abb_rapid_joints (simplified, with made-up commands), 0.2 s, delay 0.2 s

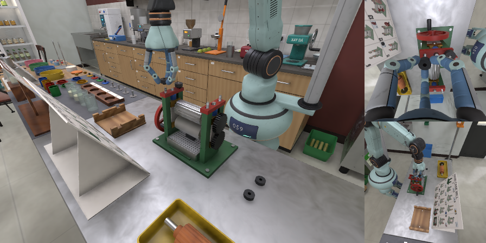R joints 19 4 99 4 68 -167, 403 -132 256, -1 0 -100, -84 54 1, 23, tips 0 -20 146, 17 10 146, -17 9 146. Torso joints 208. Base. Camera 751 278 424, -61 -59 -52, -69 72 -1
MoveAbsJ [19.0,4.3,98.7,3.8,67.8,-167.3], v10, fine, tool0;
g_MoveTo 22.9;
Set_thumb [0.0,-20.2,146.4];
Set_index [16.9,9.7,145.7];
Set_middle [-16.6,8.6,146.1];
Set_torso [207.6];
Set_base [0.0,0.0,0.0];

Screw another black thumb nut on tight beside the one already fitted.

MoveAbsJ [18.9,4.9,100.2,3.8,65.6,-167.4], v30, fine, tool0;
g_MoveTo 7.8;
Set_thumb [0.0,-12.7,143.1];
Set_index [10.5,4.8,142.6];
Set_middle [-9.4,2.6,142.1];
Set_base [0.0,-0.2,0.0];
